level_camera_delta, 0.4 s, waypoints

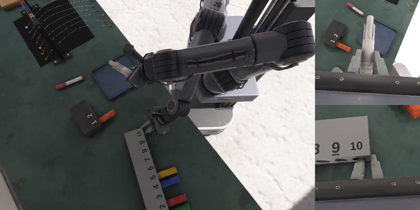R -52 960 232, -61 77 -20, -33 -1 95, 13. L -85 683 359, -50 80 32, 54 1 84, 24. Camera 987, 1 94 34, 100 -1 0

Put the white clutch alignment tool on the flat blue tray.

R500500500500501500498 L440520580501521500476
